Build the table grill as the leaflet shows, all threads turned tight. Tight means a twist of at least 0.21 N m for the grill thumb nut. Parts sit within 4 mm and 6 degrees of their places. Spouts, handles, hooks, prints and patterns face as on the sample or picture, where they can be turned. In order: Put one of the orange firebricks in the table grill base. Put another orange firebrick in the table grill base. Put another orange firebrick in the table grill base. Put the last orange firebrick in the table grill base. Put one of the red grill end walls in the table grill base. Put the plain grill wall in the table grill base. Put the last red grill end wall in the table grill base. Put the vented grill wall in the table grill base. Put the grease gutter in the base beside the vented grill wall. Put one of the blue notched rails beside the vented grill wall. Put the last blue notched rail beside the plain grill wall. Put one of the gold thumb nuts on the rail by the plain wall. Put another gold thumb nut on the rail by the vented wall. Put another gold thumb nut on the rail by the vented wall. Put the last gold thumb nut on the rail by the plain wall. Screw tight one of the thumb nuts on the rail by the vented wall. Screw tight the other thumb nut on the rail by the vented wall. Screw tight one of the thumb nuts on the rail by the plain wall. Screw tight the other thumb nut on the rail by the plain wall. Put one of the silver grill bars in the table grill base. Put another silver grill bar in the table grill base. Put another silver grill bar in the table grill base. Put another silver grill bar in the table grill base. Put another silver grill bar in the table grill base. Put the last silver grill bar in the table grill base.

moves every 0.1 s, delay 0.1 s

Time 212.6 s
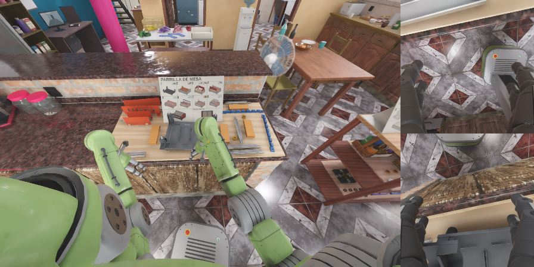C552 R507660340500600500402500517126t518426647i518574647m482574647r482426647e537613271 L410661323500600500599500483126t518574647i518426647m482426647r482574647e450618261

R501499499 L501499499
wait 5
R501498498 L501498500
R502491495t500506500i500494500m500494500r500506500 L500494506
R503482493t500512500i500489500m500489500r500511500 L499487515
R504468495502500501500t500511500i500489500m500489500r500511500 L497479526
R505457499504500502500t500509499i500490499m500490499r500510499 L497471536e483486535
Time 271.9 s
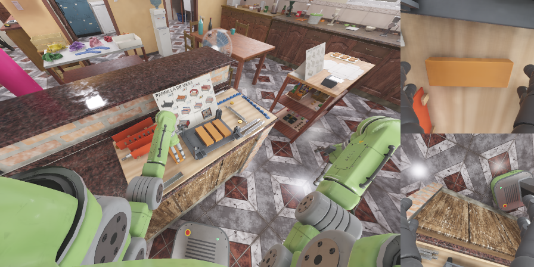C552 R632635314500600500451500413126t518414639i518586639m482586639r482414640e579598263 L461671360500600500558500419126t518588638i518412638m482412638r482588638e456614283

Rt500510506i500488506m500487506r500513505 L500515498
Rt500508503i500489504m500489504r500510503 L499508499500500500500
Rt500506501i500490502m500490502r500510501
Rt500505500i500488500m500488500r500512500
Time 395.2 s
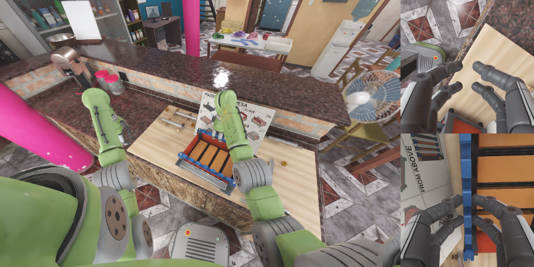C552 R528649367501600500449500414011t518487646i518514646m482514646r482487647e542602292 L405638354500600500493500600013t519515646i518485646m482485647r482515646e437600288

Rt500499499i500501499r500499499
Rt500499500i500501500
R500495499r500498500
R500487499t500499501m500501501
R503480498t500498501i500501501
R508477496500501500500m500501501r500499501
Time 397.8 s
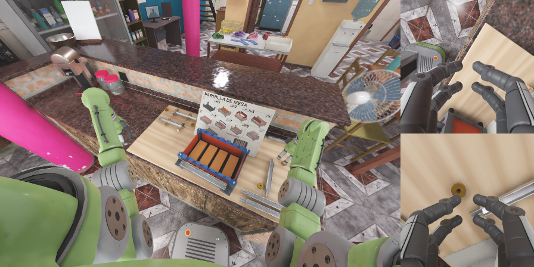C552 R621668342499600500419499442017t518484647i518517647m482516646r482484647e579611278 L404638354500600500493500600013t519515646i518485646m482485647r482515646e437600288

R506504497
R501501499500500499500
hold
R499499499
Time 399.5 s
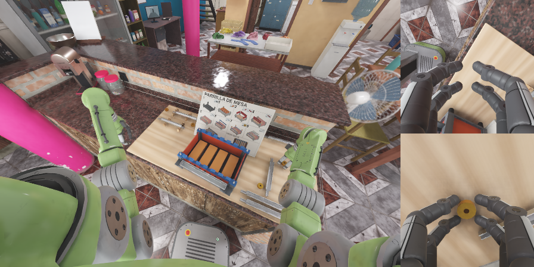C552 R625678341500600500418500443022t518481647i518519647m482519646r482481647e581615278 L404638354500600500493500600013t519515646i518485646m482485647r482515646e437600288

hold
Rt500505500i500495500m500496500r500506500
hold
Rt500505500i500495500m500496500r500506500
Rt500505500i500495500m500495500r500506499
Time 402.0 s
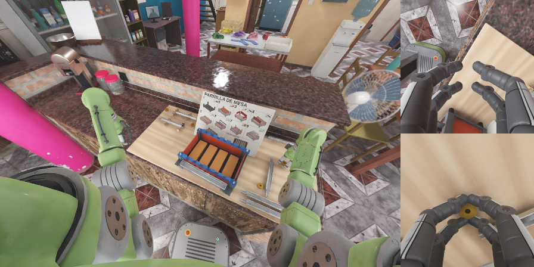C552 R625678342500600500418500443000t519495647i518508647m482507647r482495647e581615278 L404638354500600500493500600013t519515646i518485646m482485647r482515646e437600288

R492473499500504500500
R483470499500507500500
R471469501500511500500
R459472502500515500500
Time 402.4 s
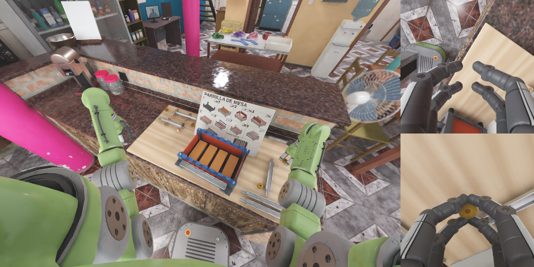C552 R621669342500600500415501447000t519495647i518508647m482507647r482495647e578613277 L404638354500600500493500600013t519515646i518485646m482485647r482515646e437600288

R453473502500516501500
R452473502499516501500
R452473503499516501500
R452473503500516501500
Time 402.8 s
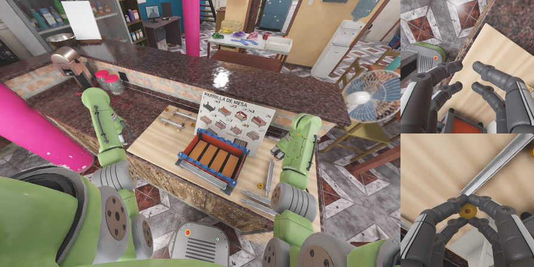C552 R604657343501600501406501467000t519495647i518508647m482507647r482495647e571612275 L405638354500600500493500600013t519515646i518485646m482485647r482515646e437600288

R453472503500517501500e482484499 Le500501501
R453472503500517501500
R452474503499516501500
R452479502499515501500
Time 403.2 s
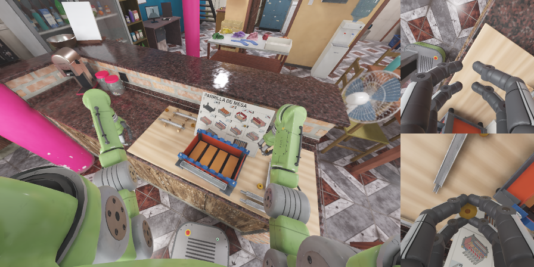C552 R584647345501600501400501490000t519495647i518508647m482507647r482495647e563608273 L405639354500600500493500600013t519515646i518485646m482485647r482515646e437602288

R458485502500514500500
R466493502500511501500
R479500501500507501500
R490503500
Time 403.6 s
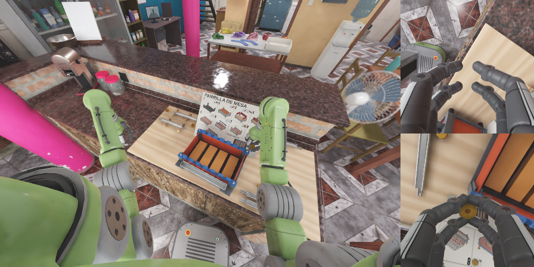C552 R566641346501600500400501510000t519495647i518508647m482507647r482495647e557606274 L405640354500600500493500600013t519515646i518485646m482485647r482515646e437602288

hold
hold
hold
hold
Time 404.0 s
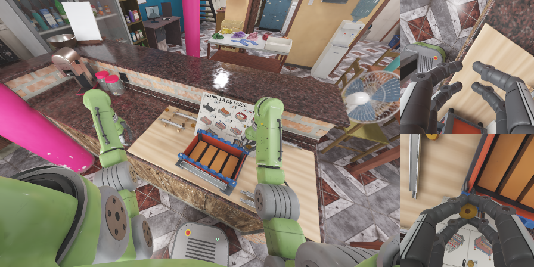C552 R564642346500600500401500513000t519495647i518508647m482507647r482495647e556607274 L405640354500600500493500600013t519515646i518485646m482485647r482515646e437602288

R501504498
R502508498500500501500
R502509498
R502507499
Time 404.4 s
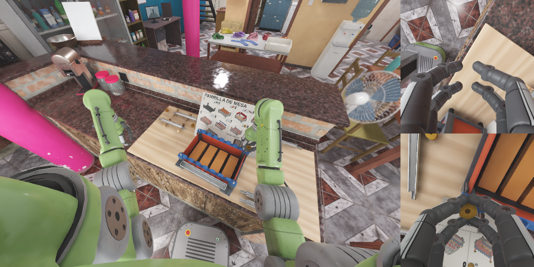C552 R564644346500600500401500512000t519495647i518508647m482507647r482495647e556608274 L405640354500600500493500600013t519515646i518485646m482485647r482515646e437602288

R501505499
R501504498
R500504498
R500504499
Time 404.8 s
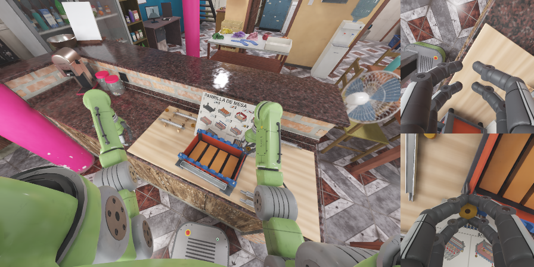C552 R564647346499600500401499512000t519495647i518508647m482507647r482495647e556610274 L405640354500600500493500600013t519515646i518485646m482485647r482515646e437602288

hold
R501500498500503500500t499507497i500489495m500491496r500511495
R500500498500516500500
R500500498500531500500
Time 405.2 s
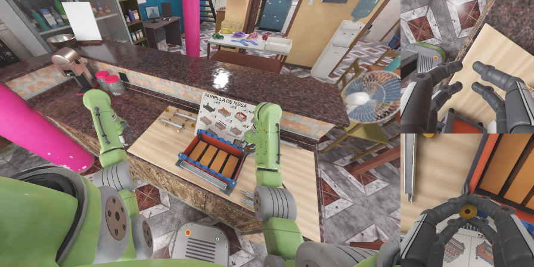C552 R564648346499600500401499514000t519496647i518506647m482507647r482495647e556611274 L405640354500600500493500600013t519515646i518485646m482485647r482515646e437602288

R500500498500538500500
R500500498500537500500
R500500498500524500500
hold
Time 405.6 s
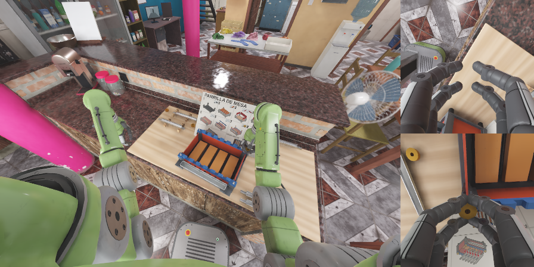C552 R564648346500600500415499553000t519495647i518506647m482507647r482495647e556614274 L405640354500600500493500600013t519515646i518485646m482485647r482515646e437602288

hold
hold
Rt499505497i500491496m500492496r500509496
Rt499499499i500498498m500498498r500501498
Rt499492499i500506499m500505499r500493499
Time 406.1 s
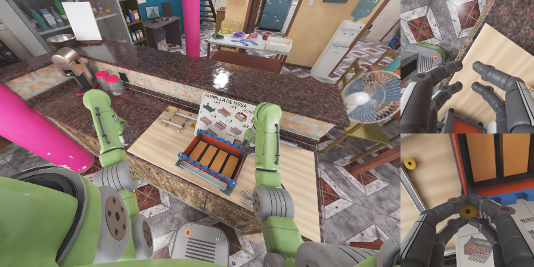C552 R564648346500600500424500565000t519495647i518506647m482507647r482495647e556614274 L405640354500600500493500600013t519515646i518485646m482485647r482515646e437602288

Rt499490500i500508500m500507500r500491500
Rt500490500i500509500m500508500r500491500
Ri500508501m500507501r500492501
Rt500499500i500503500m500503500
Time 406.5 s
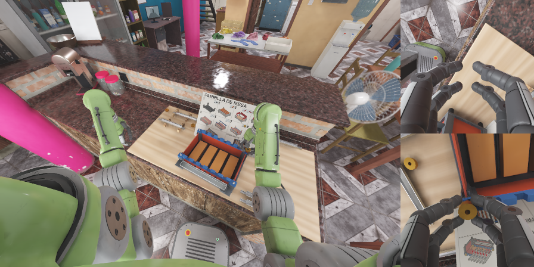C552 R564648346500600500424500565014t518484646i518514646m482514646r482486646e556614274 L405640354500600500493500600013t519515646i518485646m482485647r482515646e437602288

Ri500499500m500500501r500499500
R501496499i500499500m500499500r500501500
R501490499i500499500r500502500
R501482499m500499500
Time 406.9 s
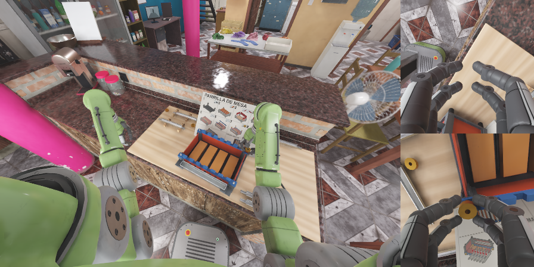C552 R564647346500600500424500565015t518484646i518515647m482516647r482484647e556613274 L405640354500600500493500600013t519515646i518485646m482485647r482515646e437602288

R500476499
R496473502
R491472506
R486476510
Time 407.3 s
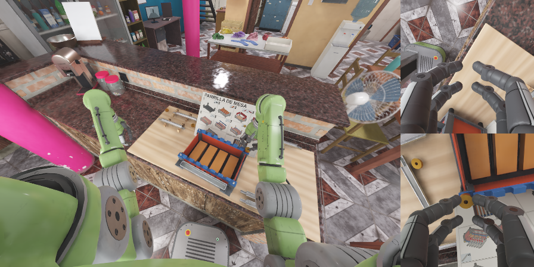C552 R563637347500600500424500565015t518484646i518515647m482515647r482485647e556604275 L405640354500600500493500600013t519515646i518485646m482485647r482515646e437602288

R483485512
R485494510
R491501505
hold
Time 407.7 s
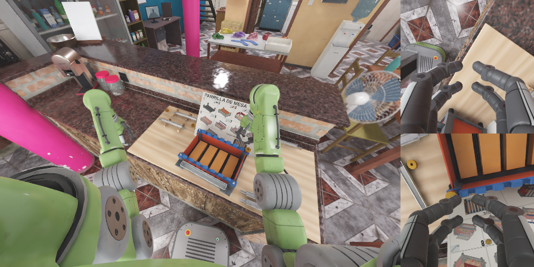C552 R557632352500600500424500565015t518485646i518515647m482515647r482485647e554598279 L405640354500600500493500600013t519515646i518485646m482485647r482515646e437602288

R500501498
hold
Re500498502
hold
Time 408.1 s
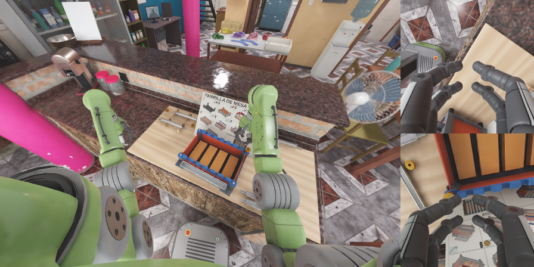C552 R556633352500600500424500564015t518485646i518515647m482515647r482485647e553599280 L405640354500600500493500600013t519515646i518485646m482485647r482515646e437602288

hold
R501500499
B500501497
B498506489
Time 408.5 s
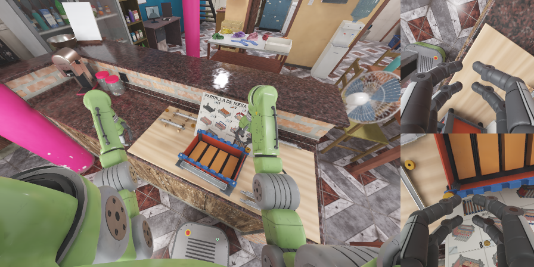C552 R556634352500600500424500565015t518485646i518515647m482515647r482485647e554599279 L405640354500600500493500600013t519515646i518485646m482485647r482515646e437602288

B496513478
B494521466
B492528455
B490534445
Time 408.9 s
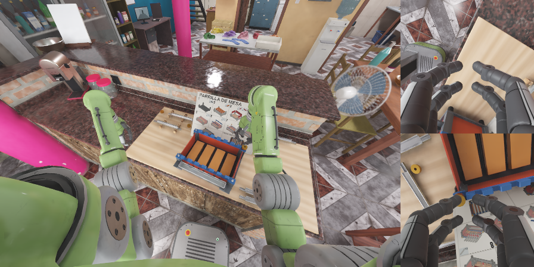C552 R555634352499600500424499565015t518485646i518515647m482515647r482485647e552598280 L404640354500600500492500600013t519515646i518485646m482485647r482515646e436602287

B489539437
B489544430
B488547424
B488549421
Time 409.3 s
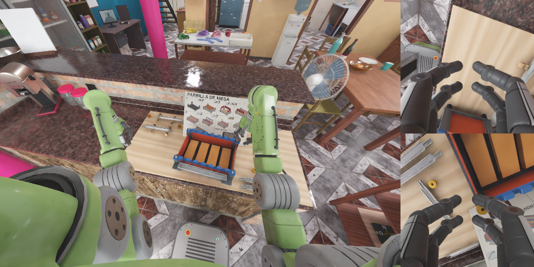C551 R556633352500600500424499565015t518485646i518515647m482515647r482485647e554599282 L404640354500600500493500600013t519515646i518485646m482485647r482515646e438602287

B488550419
B488550419
B488548420
B488546424
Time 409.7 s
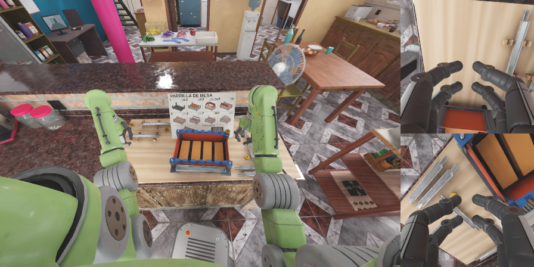C552 R556633352500600500424499565015t518485646i518515647m482515647r482485647e555599282 L405640354500600500493500600013t519515646i518485646m482485647r482515646e438602287

B489543430
B489539437
B491534445
B492527455
